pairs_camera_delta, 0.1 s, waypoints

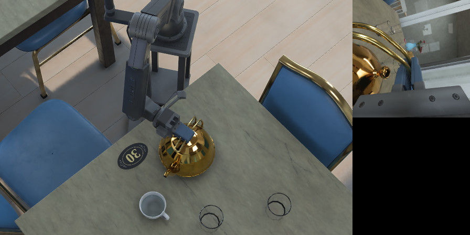R 38 58 1862, 82 53 -22, -1 -37 -93, 6. Camera 2674, 2 -41 -91

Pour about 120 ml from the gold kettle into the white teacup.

position x=+3 y=+2 z=+19 rotation rx=+0.4 ry=+0.0 rz=-0.3 grip=-6
